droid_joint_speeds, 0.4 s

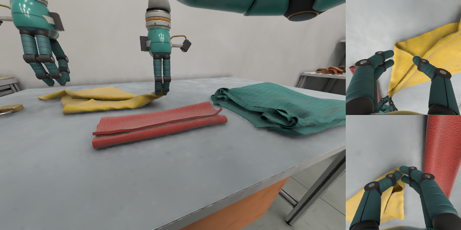R joints 101 50 -62 97 86 -96 -109, 519 -95 211, 0 1 -100, -100 3 0, 0, tips 0 -12 144, 12 1 146, -12 2 145. L joints 111 58 -72 87 -84 92 58, 568 159 253, -1 -1 -100, 100 6 -1, 40, tips 0 29 145, 12 -28 147, -12 -28 147. Torso joints 383. Base. Head -17 26. Camera 183 -27 294, 86 -27 -44, -30 -95 0

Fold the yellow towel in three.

[0.03, -0.08, -0.01, -0.04, -0.01, -0.01, 0.04, 1.00, 0.000, 0.000, 0.000, 0.000, 0.000, 0.000, 0.000, 0.000, 0.000, -0.02, 0.08, 0.01, 0.04, 0.00, -0.01, -0.03, 0.68, 0.000, 0.000, 0.000, 0.000, 0.000, 0.000, 0.000, 0.000, 0.000, 0.000, 0.003, -0.024, -0.015, 0.00, 0.00]
